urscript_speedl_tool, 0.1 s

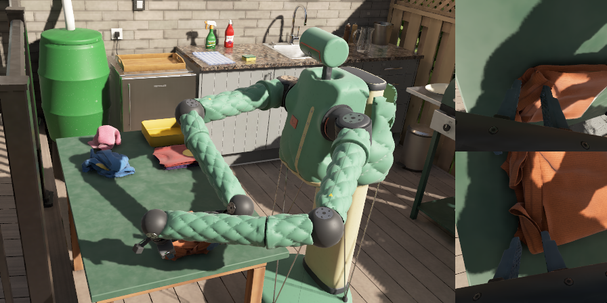R 1 1015 1351, -47 86 21, -37 -41 83, 30. L -133 1015 1294, 15 86 49, -38 -40 83, 30. Base. Camera 1856, 3 44 90, 100 -7 0

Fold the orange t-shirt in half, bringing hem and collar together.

speedl(in_tool([0.041, -0.013, -0.099, 0.48, 0.08, 0.16]), a=5) # right
rq_move(194) # right
speedl(in_tool([-0.044, -0.017, -0.102, 0.49, -0.06, -0.16]), a=5) # left
rq_move(193) # left
set_base([0.000, -0.001, -0.01])
